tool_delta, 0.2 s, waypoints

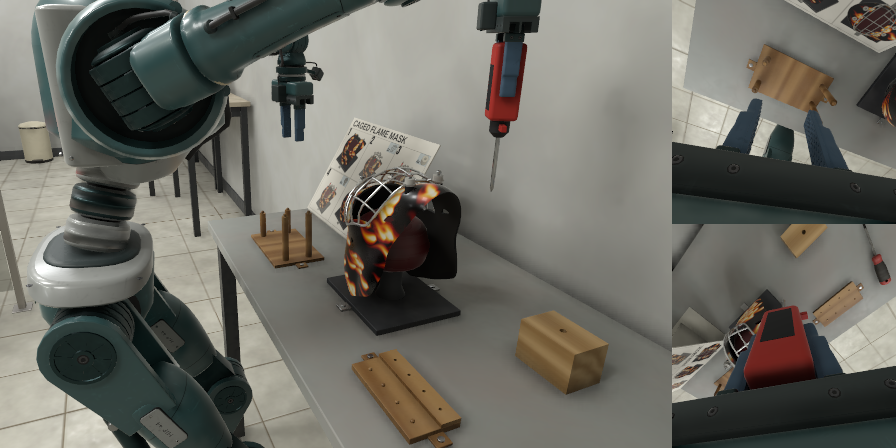R 246 65 757, 2 100 0, -9 0 -100, 42. L -97 218 1177, 1 100 0, 59 0 -81, 46. Base. Camera 489, 1 35 94, 100 -2 0

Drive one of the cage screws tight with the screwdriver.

R478484479500500483490 L500500500 B500500500
